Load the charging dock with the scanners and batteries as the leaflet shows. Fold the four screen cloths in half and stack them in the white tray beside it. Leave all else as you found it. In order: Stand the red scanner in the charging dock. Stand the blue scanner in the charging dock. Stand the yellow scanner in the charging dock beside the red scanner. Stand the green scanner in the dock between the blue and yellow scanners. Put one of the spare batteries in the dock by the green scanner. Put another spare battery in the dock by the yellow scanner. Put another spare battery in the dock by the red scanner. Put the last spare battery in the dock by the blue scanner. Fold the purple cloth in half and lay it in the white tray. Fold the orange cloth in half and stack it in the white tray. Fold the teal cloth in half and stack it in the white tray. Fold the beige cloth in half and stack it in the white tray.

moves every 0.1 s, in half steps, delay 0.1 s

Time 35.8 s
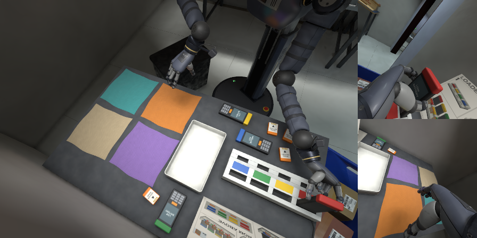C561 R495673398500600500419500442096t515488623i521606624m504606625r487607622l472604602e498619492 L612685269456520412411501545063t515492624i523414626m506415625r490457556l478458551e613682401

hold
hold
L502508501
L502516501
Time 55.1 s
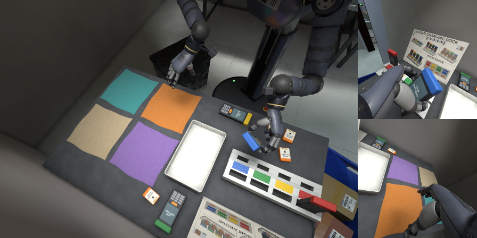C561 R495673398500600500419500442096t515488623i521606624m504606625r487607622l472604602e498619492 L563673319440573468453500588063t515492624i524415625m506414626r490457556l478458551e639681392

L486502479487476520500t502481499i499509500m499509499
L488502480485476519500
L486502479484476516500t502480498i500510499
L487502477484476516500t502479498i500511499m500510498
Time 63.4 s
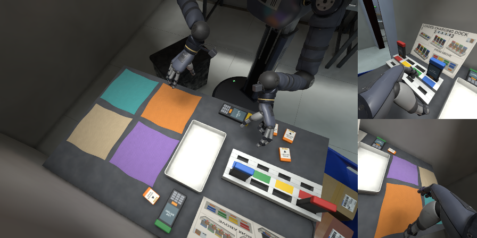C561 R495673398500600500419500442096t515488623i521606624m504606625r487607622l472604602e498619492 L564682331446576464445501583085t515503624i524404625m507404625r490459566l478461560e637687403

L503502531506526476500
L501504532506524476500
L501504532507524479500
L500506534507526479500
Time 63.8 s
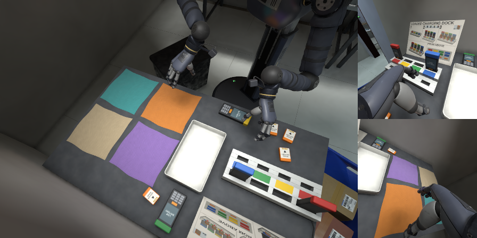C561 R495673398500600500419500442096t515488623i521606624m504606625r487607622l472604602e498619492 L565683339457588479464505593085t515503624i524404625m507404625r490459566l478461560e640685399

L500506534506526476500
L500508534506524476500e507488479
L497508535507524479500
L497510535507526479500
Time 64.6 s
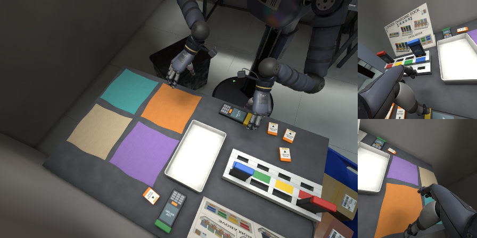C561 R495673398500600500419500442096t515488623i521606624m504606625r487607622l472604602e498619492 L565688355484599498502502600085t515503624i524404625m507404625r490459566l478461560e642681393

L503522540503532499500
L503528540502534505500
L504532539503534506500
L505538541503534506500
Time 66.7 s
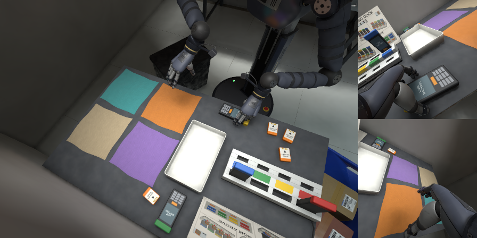C561 R495673398500600500419500442096t515488623i521606624m504606625r487607622l472604602e498619492 L565717374485598509551500586085t515503624i524404625m507404625r490459566l478461560e665682404

hold
hold
Lt500496500i500504500m500504500
Lt500488500i500512500m500512500
Lt500488500
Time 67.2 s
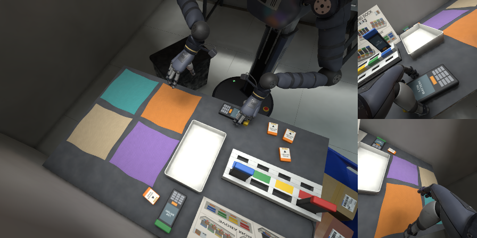C561 R495673398500600500419500442096t515488623i521606624m504606625r487607622l472604602e498619492 L565718374485598509551500586080t515501624i524406626m507406625r490459566l478461560e665683404

Lt500496500i500501500m500501500r500500499
Lt500493500i500501500m500501499r500500497l501500498
Lt500489500i500503500m500503499
Lr500500497l501499497
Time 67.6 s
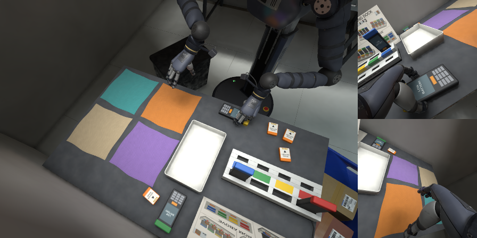C561 R495673398500600500419500442096t515488623i521606624m504606625r487607622l472604602e498619492 L566718374485598509551500586066t515493624i524412626m507412625r490459565l479461559e665683404

Lt500488500i500506500m500506500r500500497
Lm500507500l501500497
Li499506500r500500497l500500498
Lt501488499l500500498
Lt501485499i499507500m499507499r500499497l500500498
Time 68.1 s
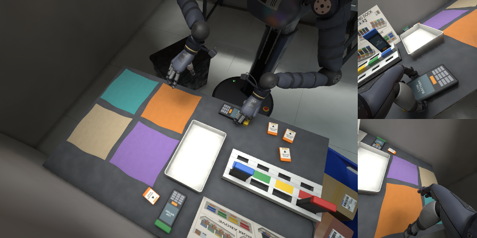C561 R495673398500600500419500442096t515488623i521606624m504606625r487607622l472604602e498619492 L565718374485598509551500586064t515492625i524414626m507414625r490460561l479460555e665683404

Lt502475497i499512499m499512498l500499498
L500496500t502471496i499514499m499514498r500499498l500499498
L500474500t502470496i499515499m500514498r500499498
L500448500t502472496i499514499l500499499
L500426500499502497500t502474496i500513499m500512498r500499498l500499499
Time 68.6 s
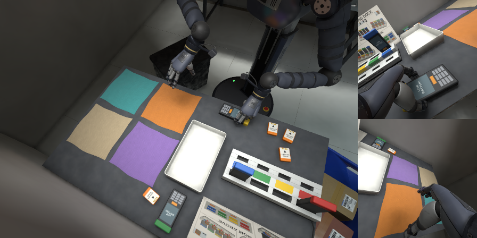C561 R495673398500600500419500442096t515488623i521606624m504606625r487607622l472604602e498619492 L565716374485598509551500586063t515492625i523414625m506414625r490459558l478459552e664682403

L500418500497506494500t501475497i500512499r500499499
L501424494491514488500t501477497m500511498e479478450
L502438488488520484500t501479498i499510500m500510499e480470444
L503448479487522482500t501481498m500509499
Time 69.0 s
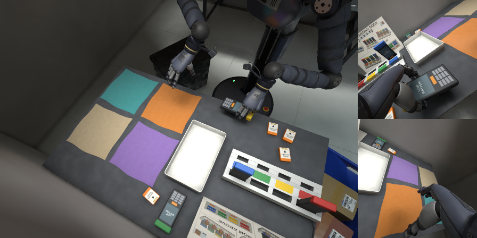C561 R495673398500600500419500442096t515488623i521606624m504606625r487607622l472604602e498619492 L566701373490599506555500584063t515492625i524414625m506414625r490458556l478458551e661680396

L505452473485522481500i499509500
L506456472485522482500
L506460472485522482500t501480498i499510499m499510498
L507460470484522484500
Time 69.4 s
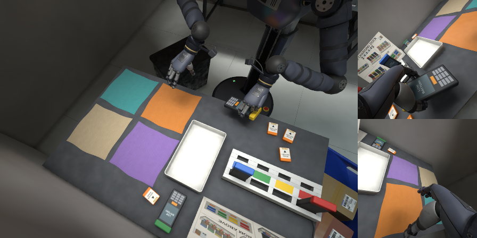C561 R495673398500600500419500442096t515488623i521606624m504606625r487607622l472604602e498619492 L567691368504600496568501574063t515492624i524414626m507414625r490457556l478458551e657673385

L508462468484522484500
L509464466483522486500
L510468465483522486500
L509470462482522488500
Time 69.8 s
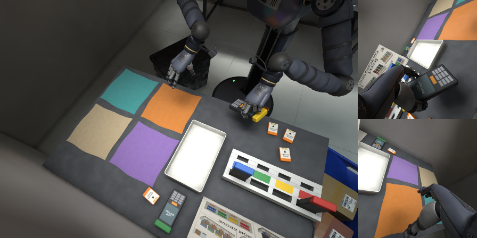C561 R495673398500600500419500442096t515488623i521606624m504606625r487607622l472604602e498619492 L569683360514597482579500561063t515492624i523414625m506414625r490457556l478458551e656666378

L510474460482522488500
L513476459479522489500t500481498i500509500m500509499
L514478458478522490500
L514480458480522491500
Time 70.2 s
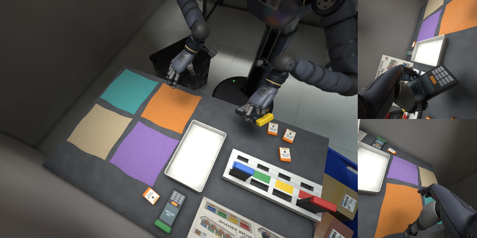C561 R495673398500600500419500442096t515488623i521606624m504606625r487607622l472604602e498619492 L572677351518592466588500548063t515492624i523414625m506414625r490457556l478458551e660658373

L515484456480522491500
L515488456477522492500
L516490454477522492500
L517494452478522495500
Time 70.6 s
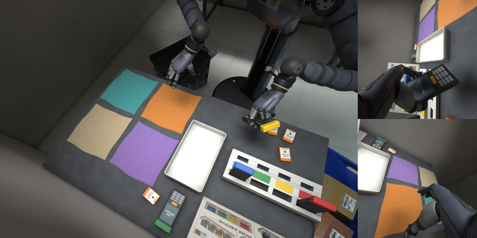C561 R495673398500600500419500442096t515488623i521606624m504606625r487607622l472604602e498619492 L575674341517584449595500532063t515492624i524414625m506414625r490457556l478458551e667650370

L518496451477522497500
L519498449477522497500
L517498448477522497500
L517498448477522497500
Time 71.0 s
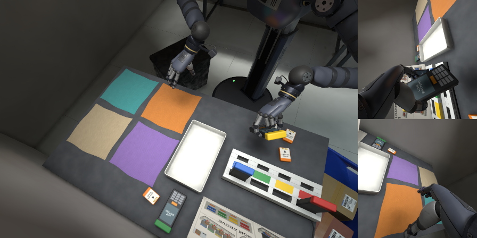C561 R495673398500600500419500442096t515488623i521606624m504606625r487607622l472604602e498619492 L578673329511574433599501516063t515492624i524414625m506414625r490457556l478458551e676640370

L520500447476522498500
L521500445477522501500
L519502444477522501500
L520502443477522501500
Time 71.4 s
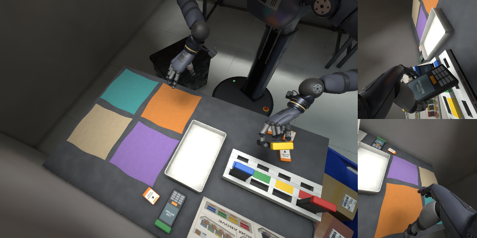C561 R495673398500600500419500442096t515488623i521606624m504606625r487607622l472604602e498619492 L582673317499561421600501500063t515492624i524414625m506414625r490457556l478458551e683628370

L521502441477522501500
L522502439476522503500
L521502436477522505500
L526504432477522505500
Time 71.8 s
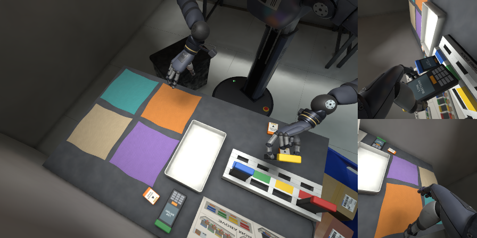C561 R495673398500600500419500442096t515488623i521606624m504606625r487607622l472604602e498619492 L585673304485546413599500483063t515492624i524414625m506414625r490457556l478458551e686627372

L529504427478522506500
L528504424477522508500
L526504428477522508500
L517510443480520507500
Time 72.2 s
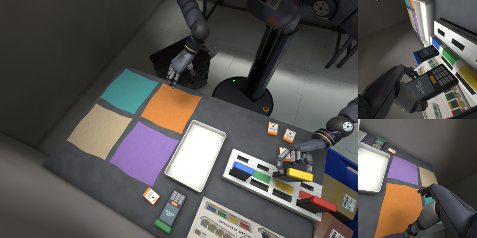C561 R495673398500600500419500442096t515488623i521606624m504606625r487607622l472604602e498619492 L590673288469531410595501467063t515492624i524414625m506414625r490457556l478458551e684633373

L507518458483518507500
L498528478489510503500
L497532494
L497522501
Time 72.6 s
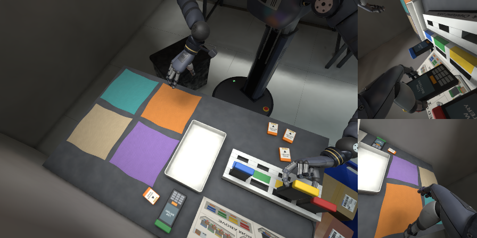C561 R495673398500600500419500442096t515488623i521606624m504606625r487607622l472604602e498619492 L592677278456518412590500456063t515492624i524414625m506414625r490457556l478458551e677642371

hold
hold
hold
hold
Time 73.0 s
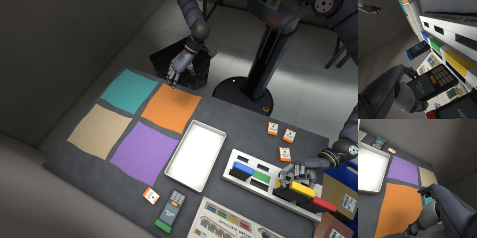C561 R495673398500600500419500442096t515488623i521606624m504606625r487607622l472604602e498619492 L592680278457518412590500456063t516492624i524414625m506414625r490457556l478458551e676644372

L504508502
L505516503499502497500
L504518502
L500514500
L500514500
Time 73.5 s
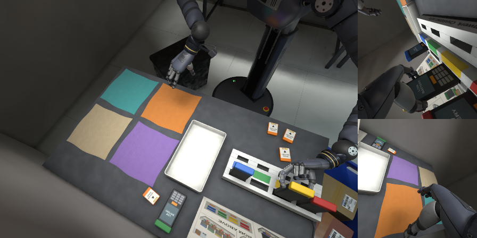C561 R495673398500600500419500442096t515488623i521606624m504606625r487607622l472604602e498619492 L592683278456518412589499455063t516492624i524414625m506414625r490457556l478458551e675645372

L499512502
Lt498481499i499510500m500510499
hold
hold
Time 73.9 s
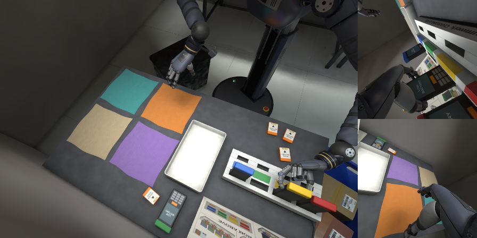C561 R495673398500600500419500442096t515488623i521606624m504606625r487607622l472604602e498619492 L592686278456518412589499455063t515492624i524414625m506414625r490457556l478458551e674647372

Lt499478497i499511499m500511498
L502500501t500473496i499514499m500513498
L502506501t500470495i499515499m500515497
L500514500t500472496i499514499m500514498
L500518500t500475497m500513498
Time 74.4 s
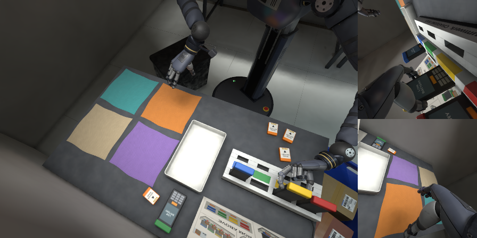C561 R495673398500600500419500442096t515488623i521606624m504606625r487607622l472604602e498619492 L592686278456518412589499455063t515491625i524414625m507414625r490457556l478458551e674648372

L502518501t500477497i499512499m499512498
L502518501t499478497m499511498
L499518502t499479498i499511500
L499518502t499480498m500510499
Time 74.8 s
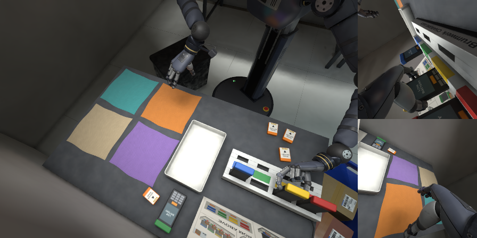C561 R495673398500600500419500442096t515488623i521606624m504606625r487607622l472604602e498619492 L592691278456518412589499455063t515492625i524414625m507414625r490457556l478458551e672650373

L499516502i499510500
hold
L502504501t500478497i499511499m500511498
hold
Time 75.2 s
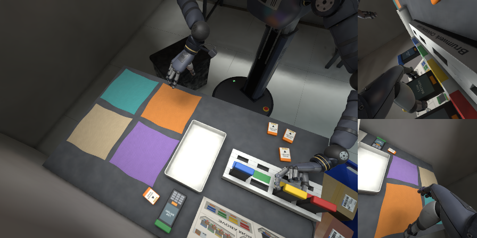C561 R495673398500600500419500442096t515488623i521606624m504606625r487607622l472604602e498619492 L592694278456518412589499455063t515492625i523414626m507414625r490457556l478458551e670652373

hold
Lt500483499i500508500m500508499
Lt500494500i500503500m500503500
Lt500501500i500499500m500499500
Lt500502500i500498500m500498500
Lt500503500i500497500m500497500
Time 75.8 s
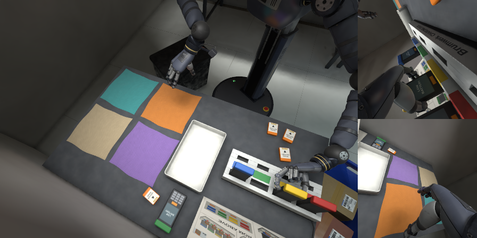C561 R495673398500600500419500442096t515488623i521606624m504606625r487607622l472604602e498619492 L592694278456518412589499455066t514494624i523413625m506413625r490457556l478458551e670652373

Lt500504500i500496500m500496500
Lt501506500i500494500m500494500r500501502l501502502
Lt501504500i500496500m500496500r500502506l500501503
Lr500500505l501502506
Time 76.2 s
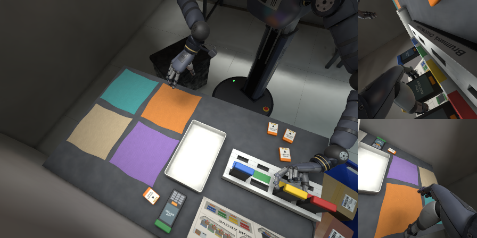C561 R495673398500600500419500442096t515488623i521606624m504606625r487607622l472604602e498619492 L593694278456518412589499455076t515499624i523407625m507408625r490458557l478459552e670652373

Lr500501503
Lr500500502l500500503
Lt500501500r500500502l500500502
Lr500500502l500500502
Lr500500502
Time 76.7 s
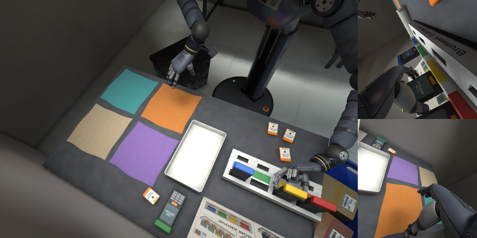C561 R495673398500600500419500442096t515488623i521606624m504606625r487607622l472604602e498619492 L592694278456518412589499455078t515499624i523407625m507407625r490459563l478460558e670652373

Lr500500502
L501498503t500504500i501497500m500497500r500500502
L511494522t500505500r500501501
L523486542r500501501
L530478557504496500500t500504499i500499500
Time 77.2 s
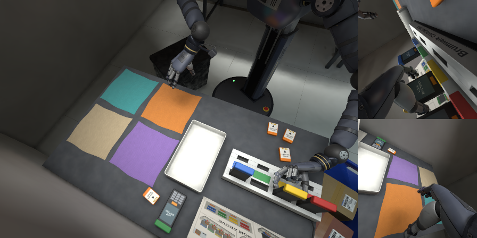C561 R495673398500600500419500442096t515488623i521606624m504606625r487607622l472604602e498619492 L593694280456518412589499455082t515501625i524404625m507405625r490459566l479461559e672652374

L530468562510490499500t500501500
L523462558516484495500t500499500
L518458551519480494500
L514458542522476494500
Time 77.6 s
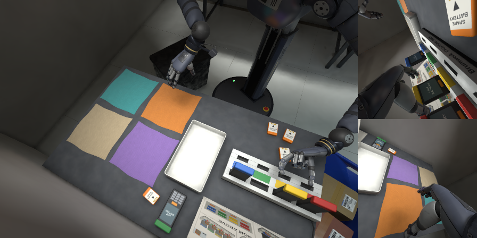C561 R495673398500600500419500442096t515488623i521606624m504606625r487607622l472604602e498619492 L600688292463525411592501462086t515504624i524403625m507404625r490460566l479461559e688644380

L512456536523474495500
L510450528523476495500
L505452523522478494500
L500462513517482493500
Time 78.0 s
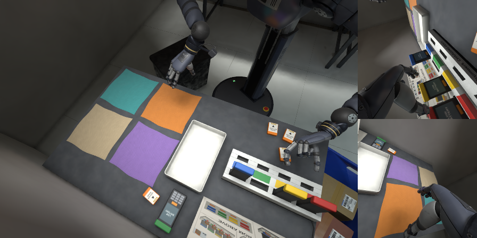C561 R495673398500600500419500442096t515488623i521606624m504606625r487607622l472604602e498619492 L603678300480541411598502479085t515503624i524403625m507404625r490460566l479461559e695631382

L497472505512486495500e499474493
L497486501505492498500e499492497
L500494500e500500500
hold
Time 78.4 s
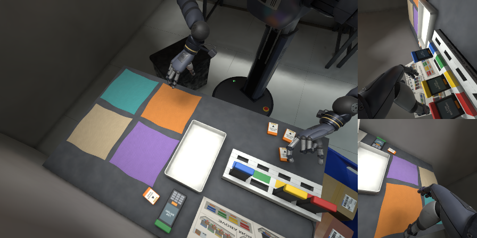C561 R495673398500600500419500442096t515488623i521606624m504606625r487607622l472604602e498619492 L603673302490550414599500489085t515503624i524403625m507404625r490460566l479461559e696623380

L500500500500500500500
L500500500
L503498499500498500500
L510496494499496502500
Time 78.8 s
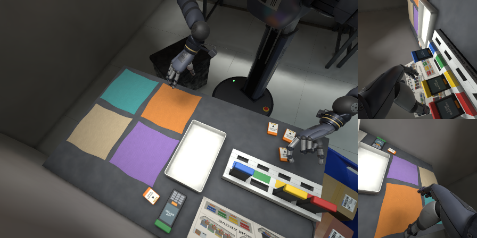C561 R495673398500600500419500442096t515488623i521606624m504606625r487607622l472604602e498619492 L603673302491550414599500489085t515503624i524403625m507404625r490460566l479461559e696623380

L520492488499490502500
L531490481498484504500
L540486476497480505500
L551486473498474508500
